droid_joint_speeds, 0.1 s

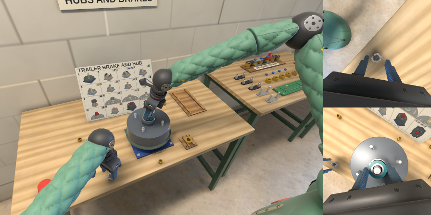R joints 133 4 -120 100 -58 49 36, 678 240 182, 21 21 -96, 70 -71 0, 51. L joints 118 87 -113 131 93 -92 -12, 524 467 47, 0 0 -100, 82 57 0, 46. Torso joints 495. Base. Camera 98 456 757, 68 -33 -66, -39 -92 6

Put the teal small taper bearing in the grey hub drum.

[-0.02, -0.01, -0.02, 0.02, -0.03, -0.03, 0.02, 0.63, 0.00, 0.00, 0.00, 0.00, 0.00, 0.00, 0.00, 0.58, 0.000, 0.000, 0.000, 0.00]
